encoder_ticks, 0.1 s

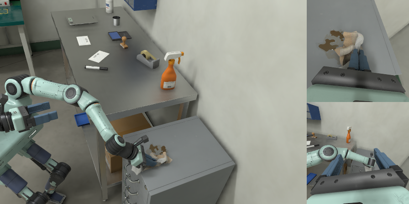R joints -20 -22 -7 136 97 38 28, 286 -35 1063, 58 81 -7, 78 -53 32, 94. L joints -3 65 31 49 76 -58 86, 647 137 740, 65 39 -66, 51 -86 0, 6. Torso joints 181. Camera 818 -549 1714, -21 73 -65, 93 35 9
1825,1801,1969,3598,3147,2479,2365,94,2015,2784,2395,2602,2908,1385,3025,6,181

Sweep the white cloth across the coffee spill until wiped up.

1824,1802,1970,3598,3147,2479,2365,94,2107,2695,2388,2751,2887,1432,3080,5,181
